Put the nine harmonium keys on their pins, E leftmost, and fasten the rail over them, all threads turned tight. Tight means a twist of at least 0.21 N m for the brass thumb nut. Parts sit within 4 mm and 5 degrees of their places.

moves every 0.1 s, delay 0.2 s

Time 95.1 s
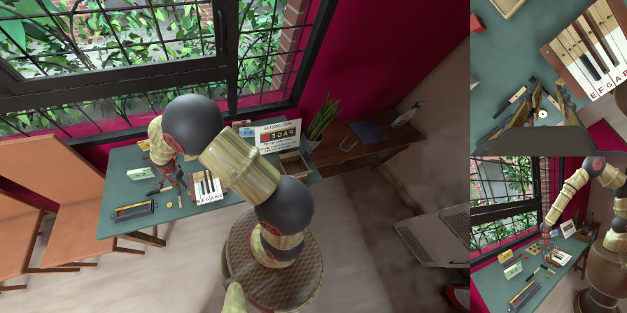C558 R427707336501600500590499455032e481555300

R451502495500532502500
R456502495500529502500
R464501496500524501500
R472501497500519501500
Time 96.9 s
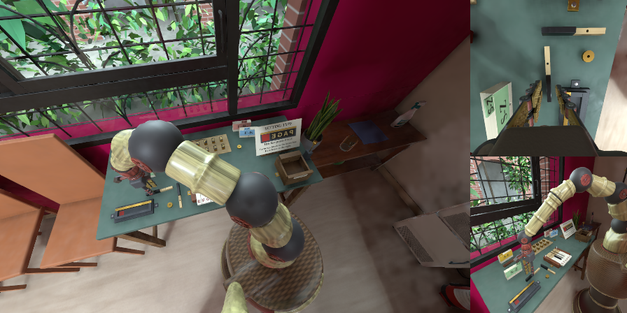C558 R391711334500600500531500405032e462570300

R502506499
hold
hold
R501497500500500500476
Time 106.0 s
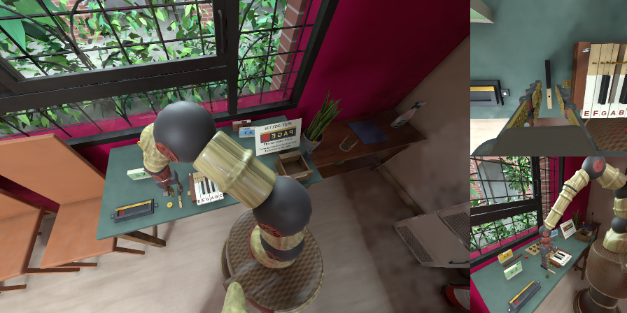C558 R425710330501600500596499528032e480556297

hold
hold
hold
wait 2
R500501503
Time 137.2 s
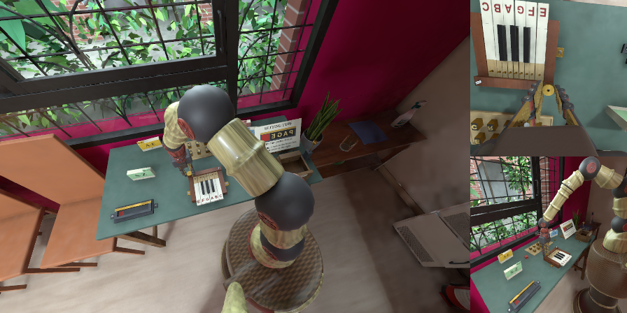C558 R438705355500600501402500481026e488556308

R502499499499560501500
R502499499500560501500
R502499498500559500500
R501499498500557500500
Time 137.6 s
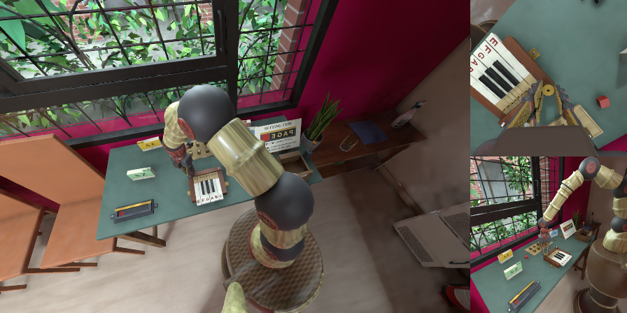C558 R438705355500600500413500550026e488556308

R501499498499545500500
R501499498499531501500
R501499498499522501500
R501499498500520500500
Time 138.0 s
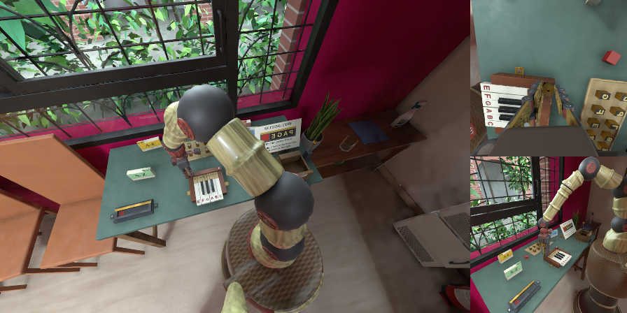C558 R438705355500600500465500594026e487556308

R501499498500520500500
R501499498499522500500
R501498498499534501500
R501498498500549501500
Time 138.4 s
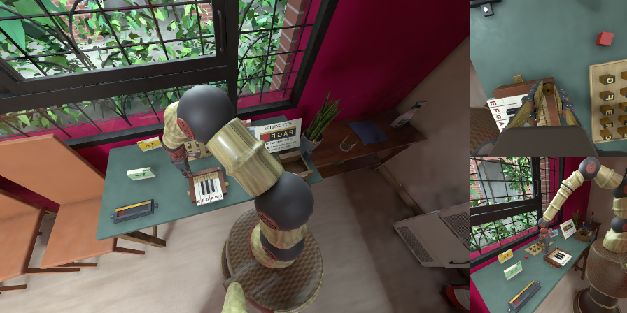C558 R438705355501600501492500600026e487556308

R501498498500557501500
R501498498499559501500
R501498498499559501500
R500498498499560501500
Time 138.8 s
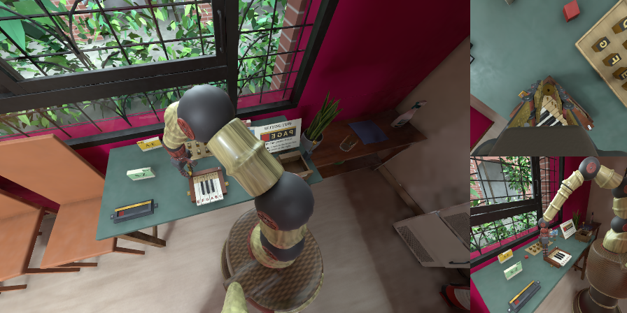C558 R438705355500600500563499578026e488556308

R500498498499560501500
R500498498499560501500
R500498498500559501500
R500498498500557501500
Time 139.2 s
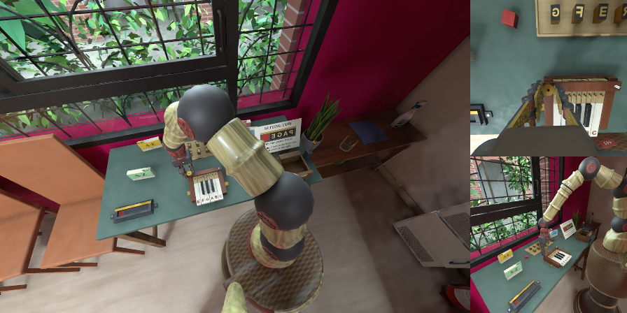C558 R438705355500600500598500517026e487556308

R500498498500544501500
R500498499499531501500
R500498499499522501500
R500498499500520501500
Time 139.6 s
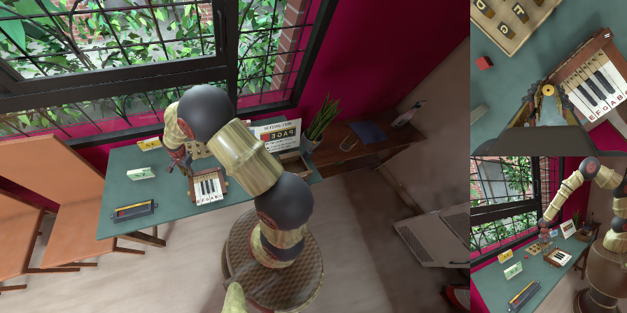C558 R438706355501600500587500451026e487556308

R500498499500520501500
R500498499500522501500
R500498499500535501500
R500498499500549500500
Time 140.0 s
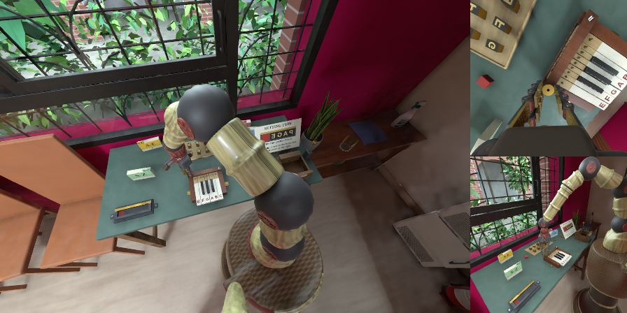C558 R438706355500600500567500426026e487556308

R500498499500557500500
R500498499500557501500
R501498499500544501500
R501498499500530501500
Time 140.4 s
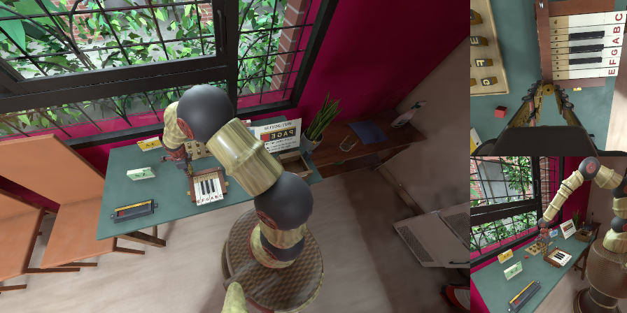C558 R438706355501600500512500401026e487556308

R501498499500522500500
R501498499500520500500
R501498499500520501500
R501498499500519501510
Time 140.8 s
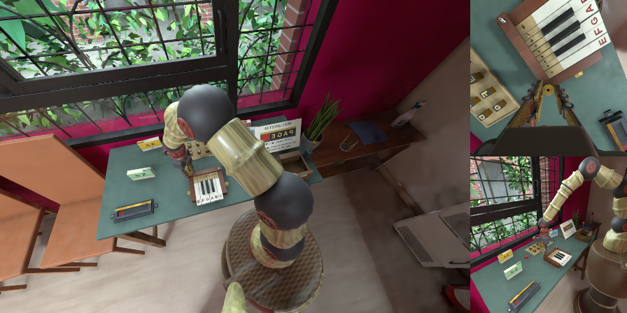C558 R438706355501600500470500405026e488556308

R501498499500514500508
hold
R502498499500494500500
R502499500500482501500
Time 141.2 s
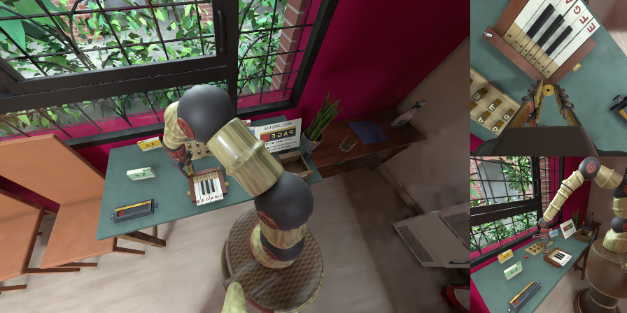C558 R438706355500600500449500414028e488556308

R502499500500466500500
R502499500500451500500
R501498500500443500500
R502498500500441500500
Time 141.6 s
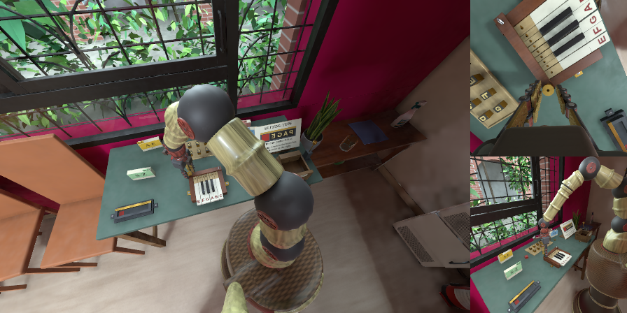C558 R438706355500600500489500401034e488556308

R502498500500441500500
R502499499500441500500
R501499499500441500500
R501498500500441500500
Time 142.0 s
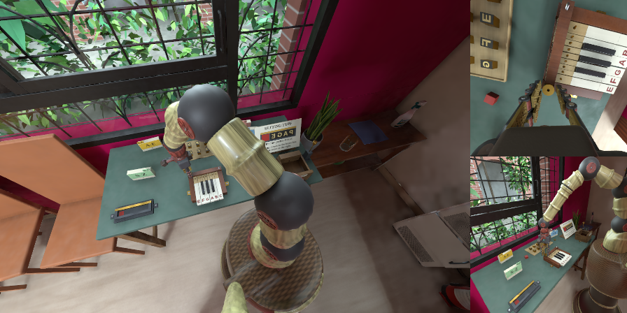C558 R438706355500600500557500418034e488556308

R501498500500441500500
R501498500500441500500
R502499499500441500500
R502498500500441500500
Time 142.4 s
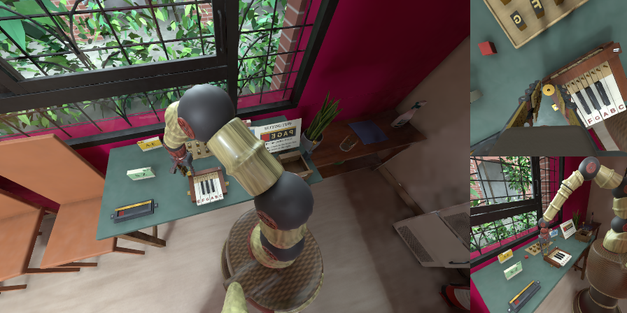C558 R438706355500600500600500496034e488556308

R502498500500441500500
R501498500500441500500
R501499499500441500500
R501499499500441500500
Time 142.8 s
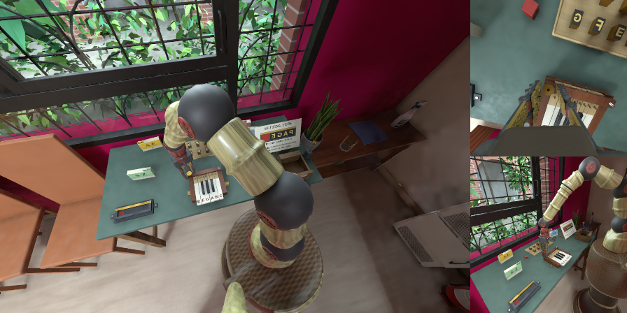C558 R438706355500600500578500562034e488556308

R501498500501441500500
R501498500501441500500
R501498499500441500500
R502498499500441500500
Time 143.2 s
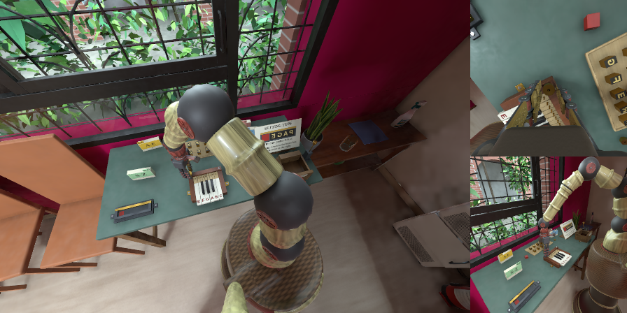C558 R438706355500600500508500600034e488556308

R501498500500441500500
R502498500500441500500
R501499499500441500500
R501499499500441500500
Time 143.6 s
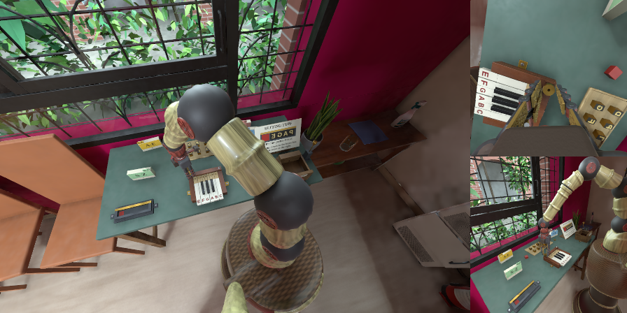C558 R438706355500600500426500567034e488556308

R501498499500441500500
R501498500500441500500
R502498500500441501500
R502499500500445501500
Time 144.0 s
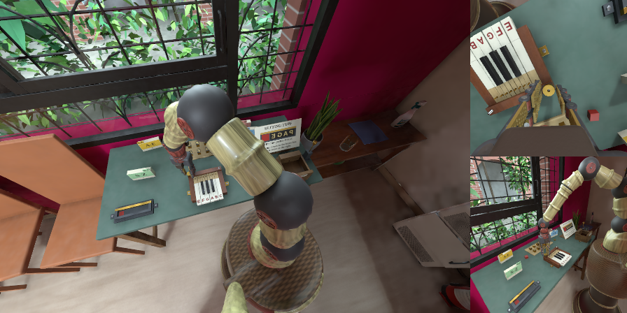C558 R438706355501600500400501502034e488556308

R502498499500464500500
R501498499500485500500
hold
R501498500500500500484
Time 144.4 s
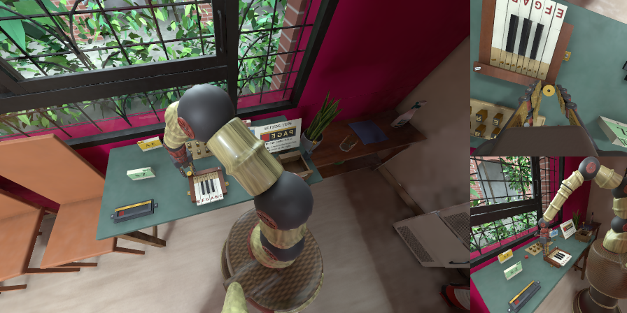C558 R438706355500600500418500443034e488556308

hold
hold
hold
hold
hold
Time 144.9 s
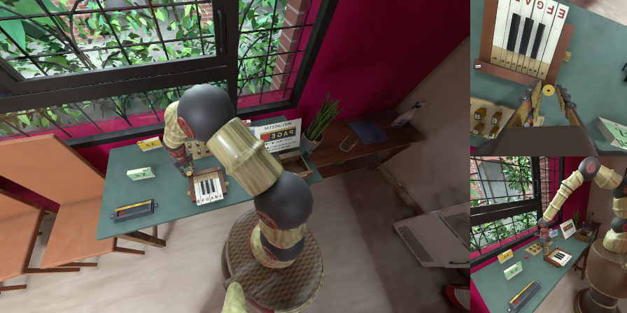C558 R438706355500600500418500443028e488556308

hold
hold
hold
R501499499500500500490
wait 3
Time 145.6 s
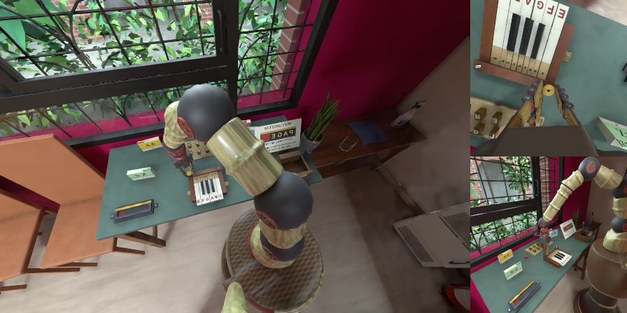C558 R438706355500600500418500443025e487556308

hold
hold
R501499499500523501500
R501499499500547501500
R501499499500560500500
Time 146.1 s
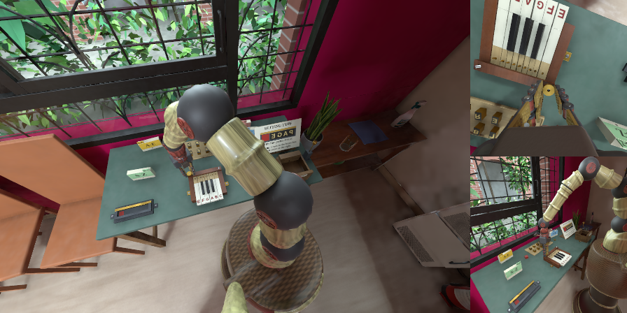C558 R438706355500600500413500450025e487556308

R501499500500560500500
R501499500500560500500
R502499500500558500500
R502499500500545501500
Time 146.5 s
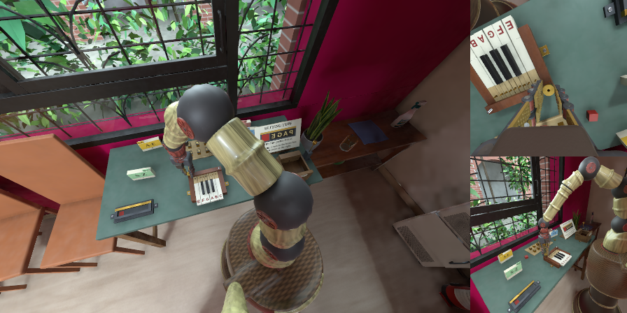C558 R438706355500600500405500530025e487556308

R502499499500531501500
R502498499500522500500
R502498499500520500500
R502498499500520500500
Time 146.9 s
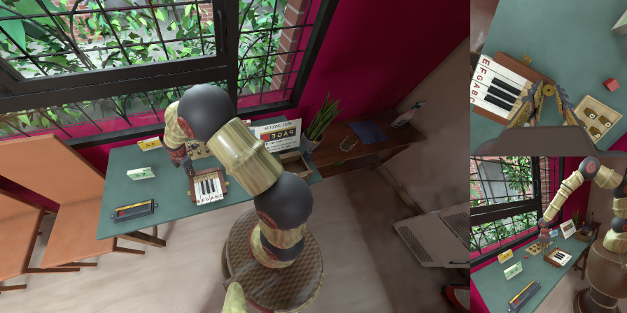C558 R438706355500600500429500570025e488556308

R502498499500523500500
R502498499500535500500
R502498499500547500500
R502498499500543500500
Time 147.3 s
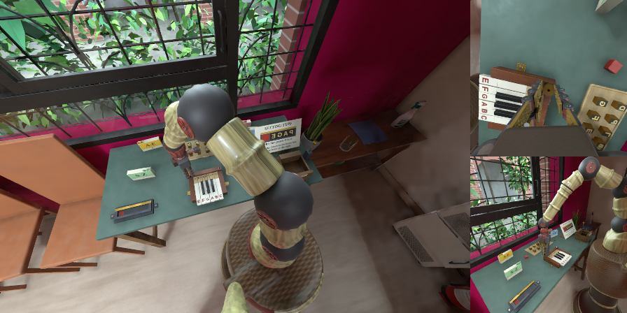C558 R438706355500600500454500589025e488556308

R502498499500531500500
R502498499500522500500
R502498499500520500500
R502498499500520500500
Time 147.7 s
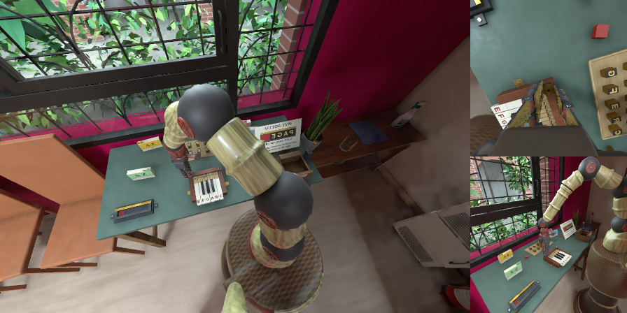C558 R438706355500600500508500600025e488556308

R502498499500522500500
R502498499500535500500
R502498499500550500500
R502498499500558500500
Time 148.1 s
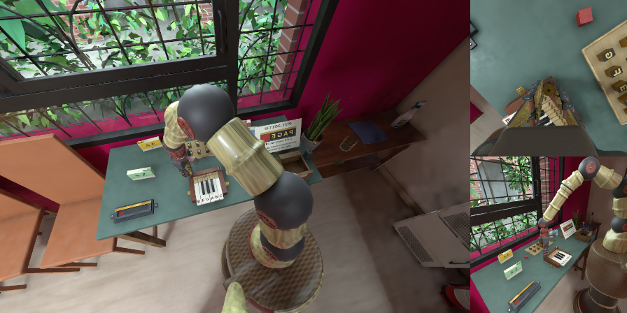C558 R438706355500600500534500594025e488556308

R502498499500557500500
R502498499500545500500
R502498499500531500500
R502498498500522500500
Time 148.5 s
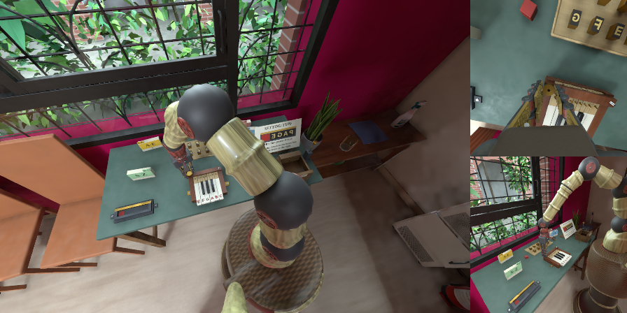C558 R438706355500600500592500539025e488556308

R502498498500520500500
R502498498500520500500
R502498498500523500500
R502498498500535500500
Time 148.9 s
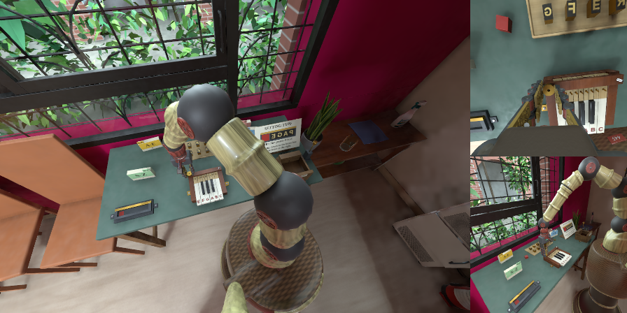C558 R438706355500600500599500513025e488556308

R502498498500549500500
R502498498500558501500
R502498498500560501500
R501498499499561501500
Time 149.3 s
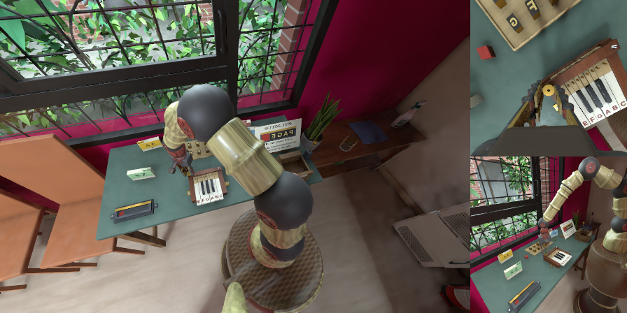C558 R438706355500600500592500460025e488556308

R501498499499561500500
R501498499500561500500
R501498499500560500500
R501498499500560500500
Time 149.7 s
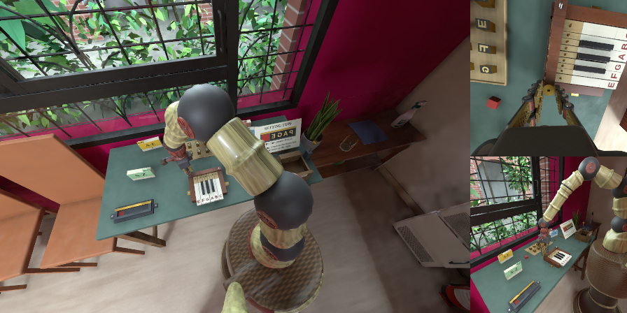C558 R438706355500600500532500405025e488556308

R501498499500557500510
R501498499500538500508
R501498499500516501500
R501498499500503501500
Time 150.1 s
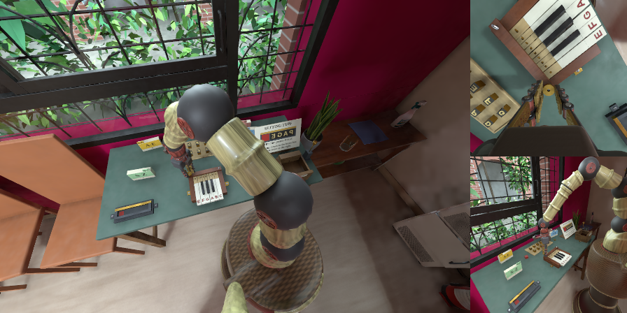C558 R438706355500600500454500411025e488556308

R501498500500501500500
hold
R501498500500499500500
R502499499500492500500
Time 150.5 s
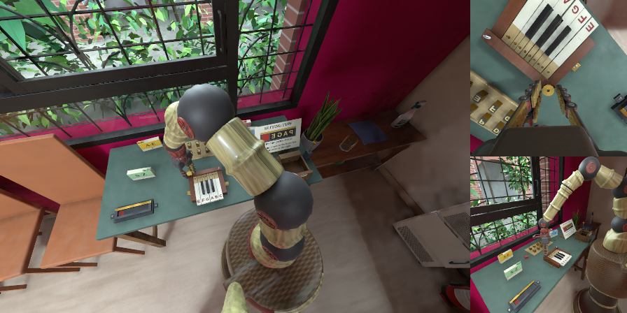C558 R438706355500600500448500414034e487556308

R502499499500483500500
R501499499500466500500
R501498500500451500500
R501498500500443500500
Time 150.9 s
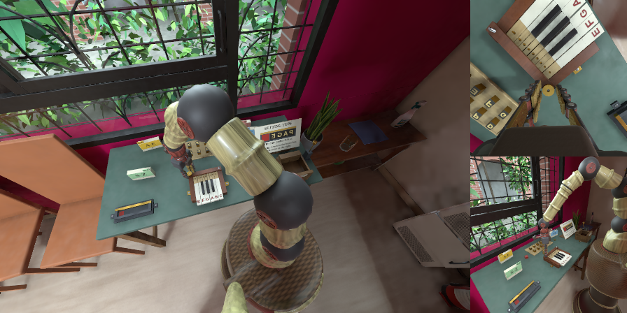C558 R438706355500600500470500405034e487556308

R502498500500441500500
R502499499500441500500
R501498499500441500500
R501498500500441500500
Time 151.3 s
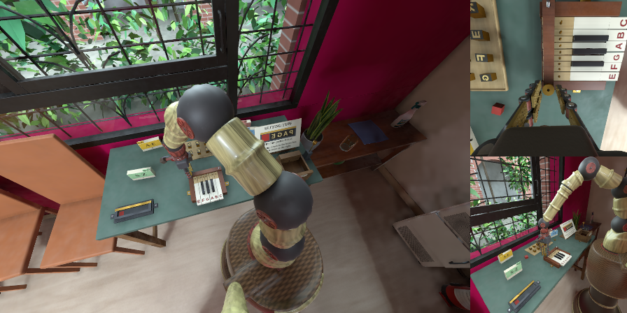C558 R438706355500600500538500408034e488556308

R501498500500441500500
R502499500500441500500
R502499499500441500500
R501498500500441500500
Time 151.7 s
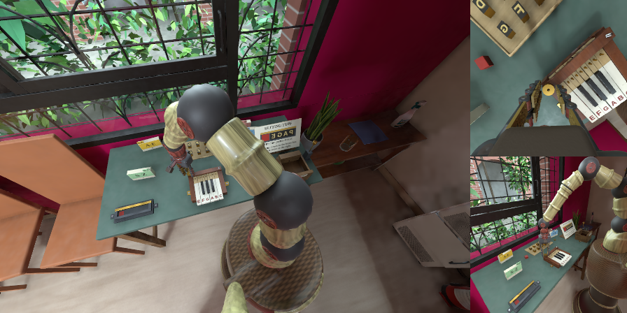C558 R438706355500600500594500465034e488556308

R501498500500441500500
R501498500500441500500
R502499499500441500500
R501498499500441500500
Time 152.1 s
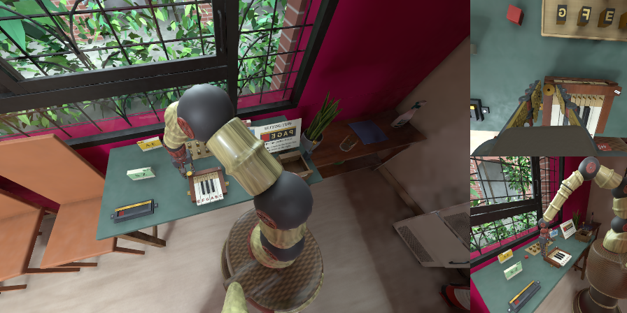C558 R438706355500600500590500544034e488556308

R501498500500441500500
R501498500500441500500
R502499500500441500500
R501498499500441500500
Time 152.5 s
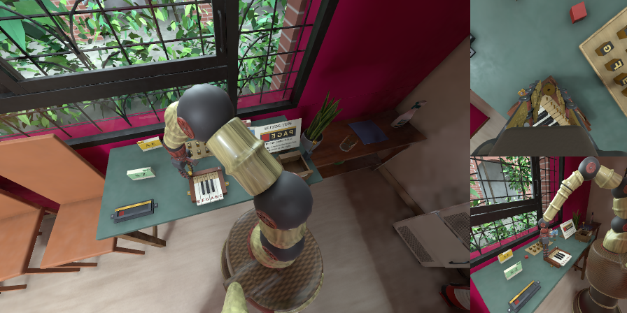C558 R438706355500600500529500596034e488556309

R501498499500441500500
R501498499500441500500
R502499500500441500500
R501498500500441500500
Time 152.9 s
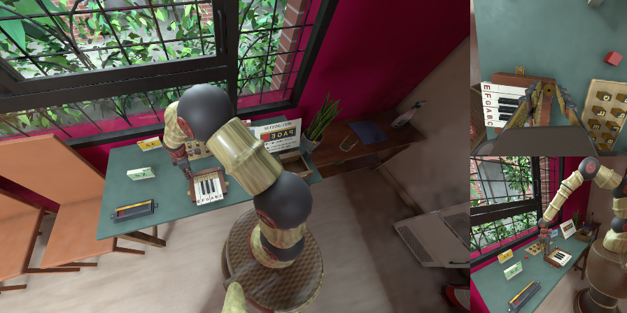C558 R438706355500600500450501587034e487556309

R501498500500441501500
R501498500500441501500
R502499499500441500500
R502498499501441500500
